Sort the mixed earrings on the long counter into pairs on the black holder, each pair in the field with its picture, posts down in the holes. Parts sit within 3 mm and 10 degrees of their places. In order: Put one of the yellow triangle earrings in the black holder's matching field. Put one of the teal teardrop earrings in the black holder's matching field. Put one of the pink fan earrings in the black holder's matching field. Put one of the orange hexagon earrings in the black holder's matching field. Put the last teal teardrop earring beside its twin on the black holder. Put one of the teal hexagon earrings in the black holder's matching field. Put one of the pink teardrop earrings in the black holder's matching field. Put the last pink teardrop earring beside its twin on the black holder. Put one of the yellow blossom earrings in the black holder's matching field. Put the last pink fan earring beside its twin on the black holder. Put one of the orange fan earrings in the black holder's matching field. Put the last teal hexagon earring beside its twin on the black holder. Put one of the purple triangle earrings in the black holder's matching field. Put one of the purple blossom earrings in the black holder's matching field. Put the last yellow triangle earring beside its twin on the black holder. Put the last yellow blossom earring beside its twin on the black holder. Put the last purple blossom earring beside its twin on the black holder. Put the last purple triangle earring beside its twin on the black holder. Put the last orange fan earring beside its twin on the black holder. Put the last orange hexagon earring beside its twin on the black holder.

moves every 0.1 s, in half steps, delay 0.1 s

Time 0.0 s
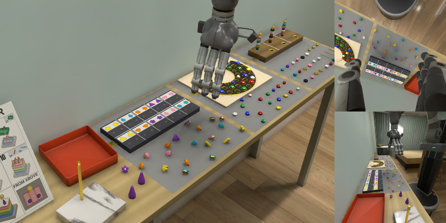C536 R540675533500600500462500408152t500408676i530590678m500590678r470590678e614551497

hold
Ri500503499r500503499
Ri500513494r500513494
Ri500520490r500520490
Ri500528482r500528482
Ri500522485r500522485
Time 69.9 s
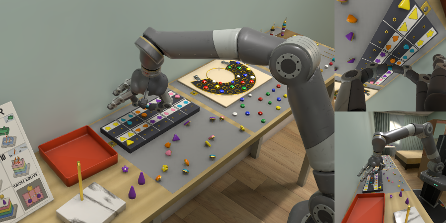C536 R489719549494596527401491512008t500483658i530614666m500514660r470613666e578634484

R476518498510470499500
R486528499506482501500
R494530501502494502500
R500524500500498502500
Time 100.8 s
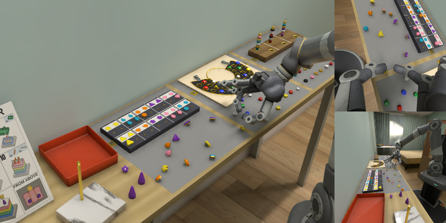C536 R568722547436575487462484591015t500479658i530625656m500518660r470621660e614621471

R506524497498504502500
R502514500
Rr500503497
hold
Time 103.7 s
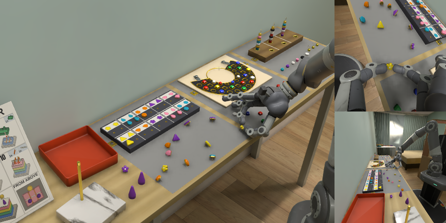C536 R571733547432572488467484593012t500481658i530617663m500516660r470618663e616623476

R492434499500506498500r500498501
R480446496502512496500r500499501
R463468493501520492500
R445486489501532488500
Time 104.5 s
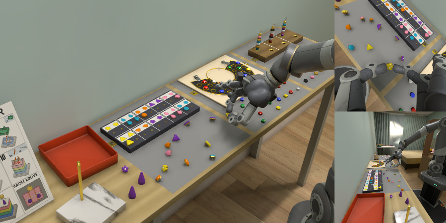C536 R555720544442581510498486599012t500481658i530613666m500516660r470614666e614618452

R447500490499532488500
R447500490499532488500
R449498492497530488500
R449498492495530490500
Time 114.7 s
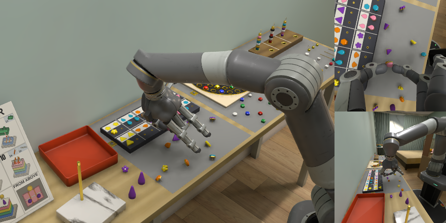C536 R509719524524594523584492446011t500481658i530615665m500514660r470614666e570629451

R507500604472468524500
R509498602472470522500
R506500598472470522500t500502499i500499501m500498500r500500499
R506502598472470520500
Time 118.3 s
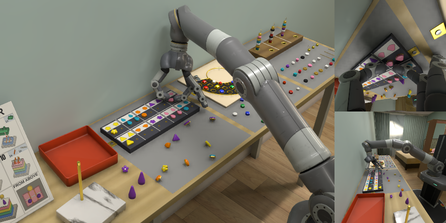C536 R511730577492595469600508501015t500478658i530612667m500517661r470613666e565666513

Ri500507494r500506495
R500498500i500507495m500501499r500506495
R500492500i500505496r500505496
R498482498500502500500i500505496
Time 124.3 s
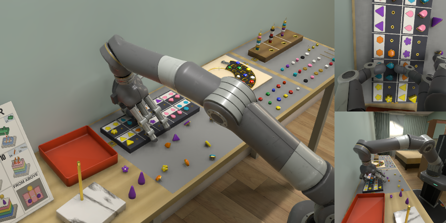C536 R482731549519597515572497431020t500477658i530614665m500520660r470614665e542658472

Ri500506495r500506495
R500492500i500504497r500503497
R500480500i500502498
R502460500r500503497
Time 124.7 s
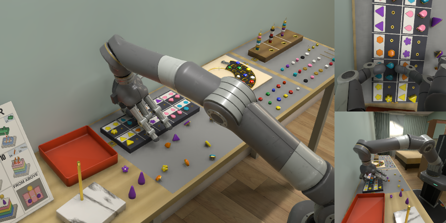C536 R482730549519597515572497431022t500476658i530623658m500521660r470622659e542658472

R502448498498496500500r500505496
R504456496496486500500i500501499
R507474493496478502500
R513490487492464503500r500501499
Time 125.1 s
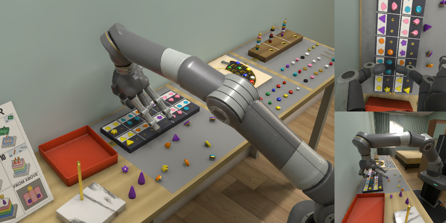C536 R482721549518597515576496435022t500476658i530624657m500521660r470624658e544655473

R519494482488450503500
R522498480486438501500
R526498478484430499500
R526500476484424497500
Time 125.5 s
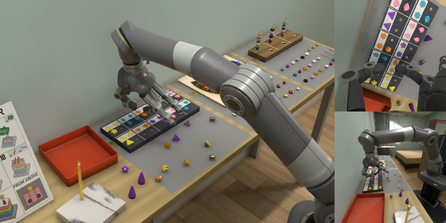C536 R486719545511599513594494467022t500476658i530624657m500521660r470625657e551646470

R526500474484420495500
R526500474483420493500
R526500474483420489500
R526500474485420487500
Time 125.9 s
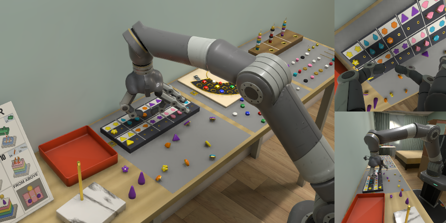C536 R491719539509599506595490528022t500476658i530624657m500521660r470625657e560639471

R526500472489420485500
R526498472492420483500
R524498472494422482500
R526500470496422482500
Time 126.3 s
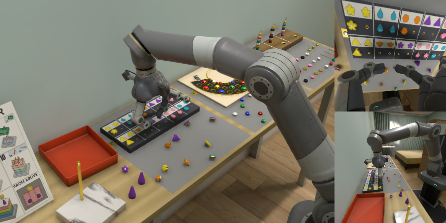C536 R498719533517598505558486580022t500476658i530624657m500521660r470625657e563636470

R526500470498422482500
R526500470502424482500
R524502472505428484500
R522500474505436486500
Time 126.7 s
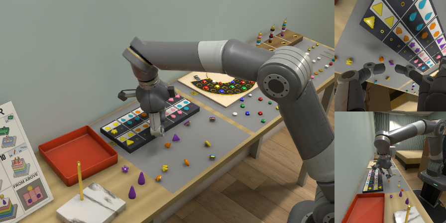C536 R503719527523596518500482598022t500476658i530624657m500521660r470625657e569631464

R518502480507448487500
R513512485505462492500
R509524489504474496500
R506532496502486498500
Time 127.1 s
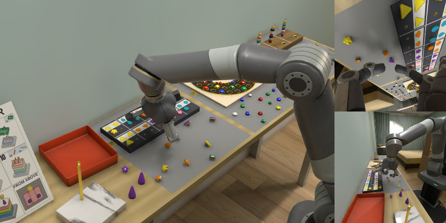C536 R507721522522592531458480589022t500476658i530624657m500521660r470625657e577627459

R504534498
R500526498500500500500
R500514500
R500506500
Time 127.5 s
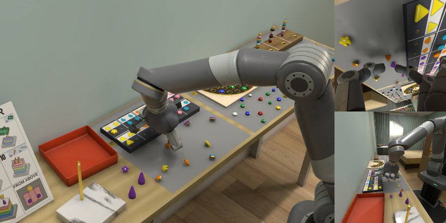C536 R508727522521592534452479585022t500476658i530624657m500521660r470625657e576627459

hold
hold
hold
R500508500500498500500
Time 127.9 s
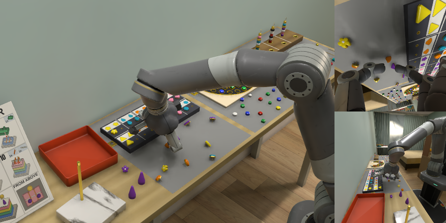C536 R508728521521592534452479586022t500476658i530624657m500521660r470625657e576627459

R500518500
R500524502
R500522502
R500516500
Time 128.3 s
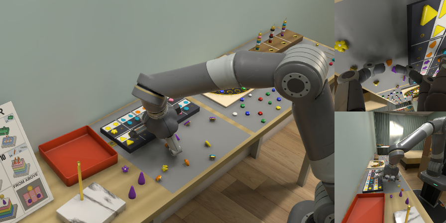C536 R508732522520592534452479585022t500476658i530624657m500521660r470625657e575627459

R500510500
R500506500
hold
hold
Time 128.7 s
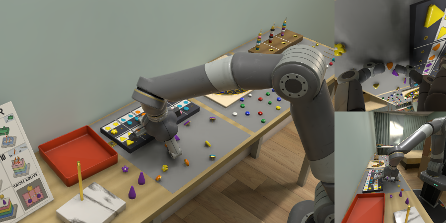C536 R508734522520592534452479585022t500476658i530624657m500521660r470625657e574628459

R500500500
hold
hold
Rt500505500m500495500
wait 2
Rt500504500m500495500
Rm500495500
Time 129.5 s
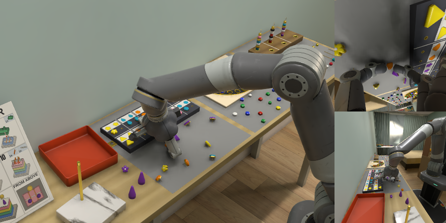C536 R508734522520592534452479585014t500480658i530624657m500517660r470625657e574628459

Rt500503500m500495500
Rt500499500m500499500
Rt500500498i500496503m500498498r500496503
Ri500494505r500494505
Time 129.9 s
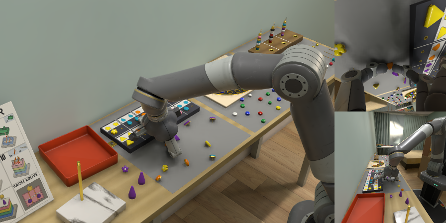C536 R508734522520592534452479585010t500481659i530624657m500515661r470625657e574628459

Rt500502499i500494505m500497499r500493506
Ri500495504r500493505
Ri500495504r500494505
R500494500i500495504
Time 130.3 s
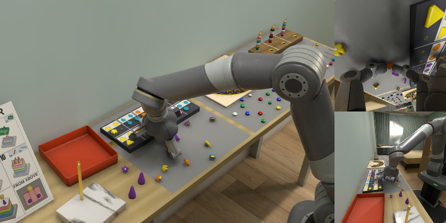C536 R508734522520592534452479585010t500481658i530618662m500514660r470618663e574628459

R500484500r500498502
R498462500498496504500
R494436504495488508500
R485434509485478515500r500501499
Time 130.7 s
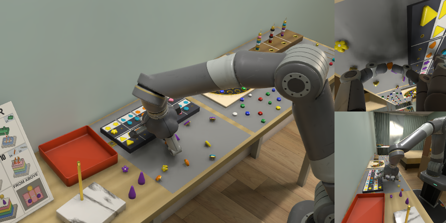C536 R508730522519592534451479585010t500481658i530614666m500514660r470614666e576627459

R473456514472462524500
R468476521464454529500
R468488523462454529500r500499501
R466500523462454527500
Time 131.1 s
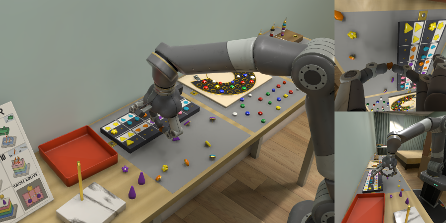C536 R502720524496598518433484573010t500481658i530613666m500514660r470615665e585624462

R464508523460454524500
R462516523456454522500r500501499e468544597
R464524523458458520500
R473532518467472513500
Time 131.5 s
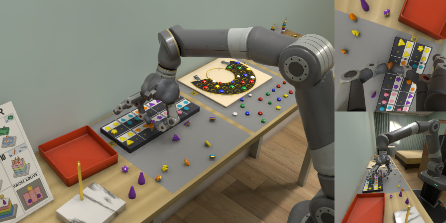C536 R494720528479596483413490549010t500481658i530613666m500514660r470614666e581630478

R485532507480484506500m500497498r500499500
R494522503492492503500
R498512500
R500504500
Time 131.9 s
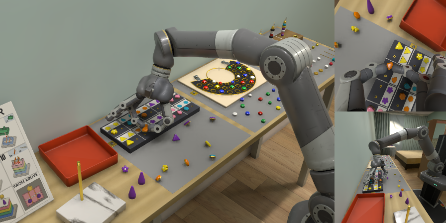C536 R490726530478591464407492536010t500481658i530613666m500514660r470613666e575638490

R500502500500502500500
hold
hold
R500504500500498500500
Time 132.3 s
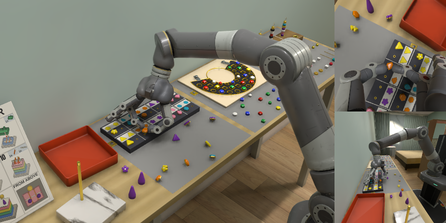C536 R490727530477591464407491537010t500481658i530613666m500514660r470613666e575638490

R500508502500496502500
R498510504
R500510502
R500510500
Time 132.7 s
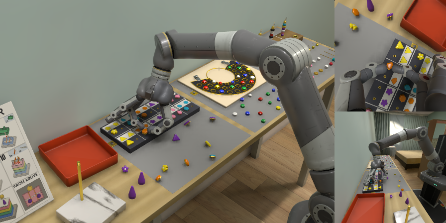C536 R490728531477590464407490535010t500481658i530613666m500514660r470613666e575639491

R500508500
R500504502
hold
hold
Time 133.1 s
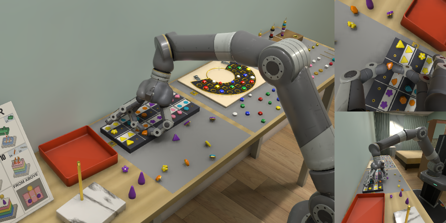C536 R489730531477590464407490535010t500481658i530613666m500514660r470613666e575639492

hold
Rt500501499m500499499
Rt500501500m500499500
Rt500498500m500502500
Rt500497500m500503500
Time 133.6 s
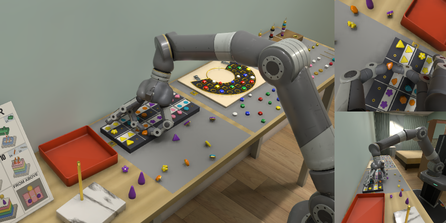C536 R490730531477590464407490535010t500481658i530613666m500514660r470613666e575639492

Rt500495500m500505500
Rt500493500i500504497m500508500r500504497
Rt500495500i500507494m500507500r500508494
Rt500497500i500509493r500509494
